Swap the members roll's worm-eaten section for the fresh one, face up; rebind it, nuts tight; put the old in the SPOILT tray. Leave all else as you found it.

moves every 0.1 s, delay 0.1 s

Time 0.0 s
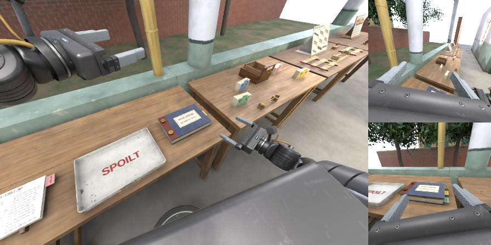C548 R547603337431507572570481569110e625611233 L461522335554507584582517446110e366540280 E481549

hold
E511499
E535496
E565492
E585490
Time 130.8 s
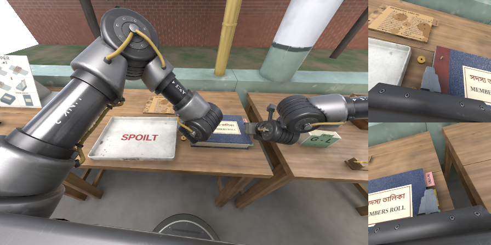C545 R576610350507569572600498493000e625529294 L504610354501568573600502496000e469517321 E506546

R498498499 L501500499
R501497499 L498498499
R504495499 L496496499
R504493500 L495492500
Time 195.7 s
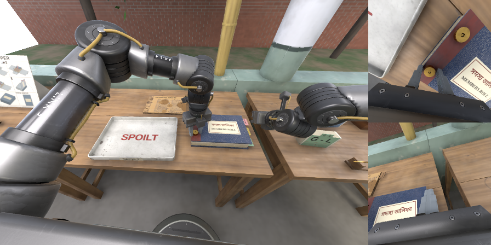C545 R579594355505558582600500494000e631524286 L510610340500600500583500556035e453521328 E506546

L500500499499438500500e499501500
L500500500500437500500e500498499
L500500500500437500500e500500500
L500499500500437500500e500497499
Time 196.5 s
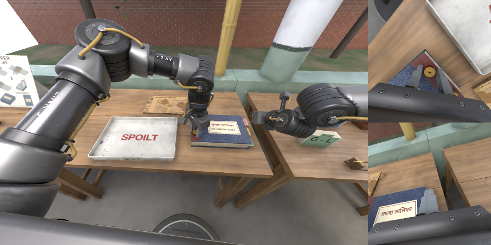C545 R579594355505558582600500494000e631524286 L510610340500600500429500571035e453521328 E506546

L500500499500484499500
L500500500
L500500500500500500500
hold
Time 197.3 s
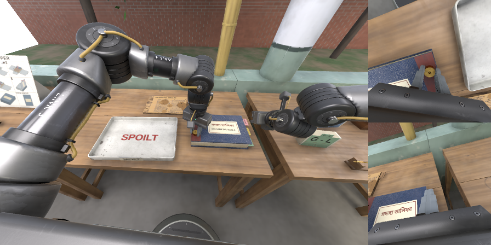C545 R579594355505558582600500494000e631524286 L510610340500600500428500569025e453520328 E506546

L500500500500562500500e504485493
L500500500501563500500
L500500500501562500500
L500500500501562500500e506486493
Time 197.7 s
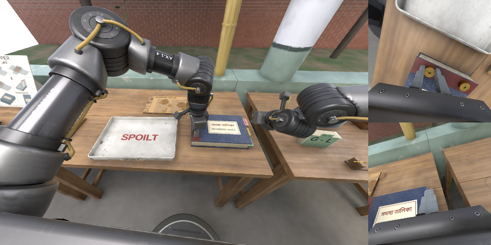C545 R579593355505558582600500494000e631524286 L510610340500600500506500600025e455514325 E506546

L500500500501562500500
L500500500501562500500
L500500500501562500500e508486490
L500500500501562500500
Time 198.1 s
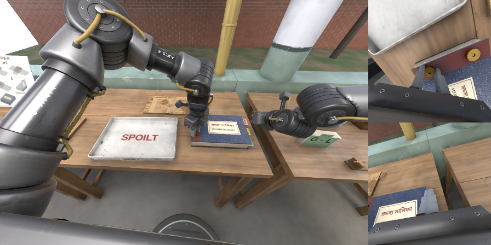C545 R579594355505558582600500494000e631524286 L510610340500600500580500560025e458509322 E506546

L500500500501562500500e504493495
L500500500501562500500e500498499
L500500500500562500500e500499500
L500500500500562500500e499501501
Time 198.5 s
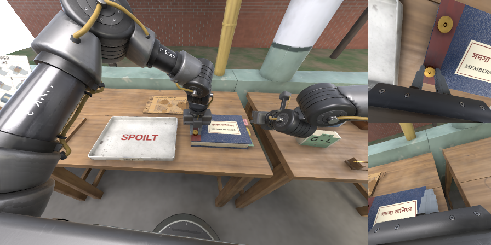C545 R579593355505558582600500494000e631524286 L510610340500600500597500476025e459507320 E506546

L500500500500562500500
L500500500500562500500e500500500
L500500500500562500500e499501501
L500500500500562500500e499501501
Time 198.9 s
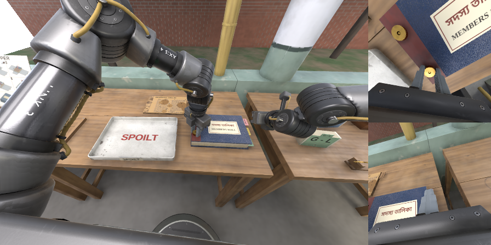C545 R579594355505558582600500494000e631524286 L510610340500600500545500411025e459507321 E506546

L500500500501563500500e499500500
L500500500501562500500e499500500
L500500500500562500500e500500500
L500500500500563500500e499501501
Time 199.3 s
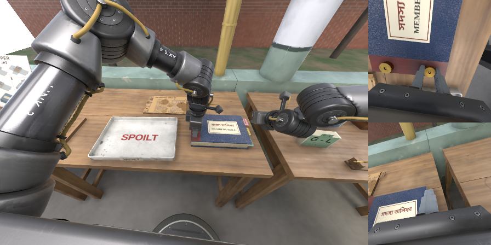C545 R579594355505558582600500494000e631524286 L510610340500600500461500408025e459507320 E506546

L500500500500560500500
L500500500500547500500
L500500500501532500500
L500500500500488500500
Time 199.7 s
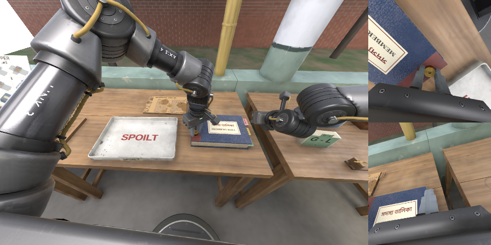C545 R579594355505558582600500494000e631524286 L510610340500600500409500457025e460506319 E506546

hold
hold
hold
hold
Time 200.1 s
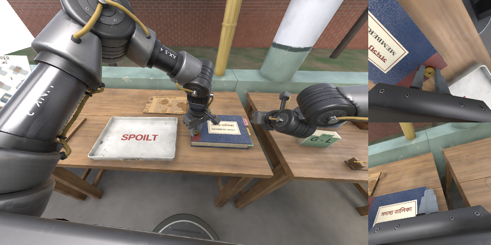C545 R579594355505558582600500494000e631524286 L510610340500600500417500444024e459507320 E506546

L500500500500513500500
L500500500500527500500
L500500500500534500500
L500500500500531500500
L500500500500527500500
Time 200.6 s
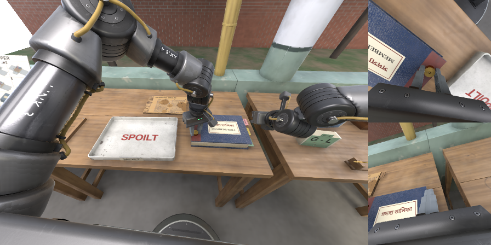C545 R579594355505558582600500494000e631524286 L510610340500600500403500475025e461505319 E506546

L500500500500524500500
L500500500500521500500
L500500500500518500500
L500500500500512500500
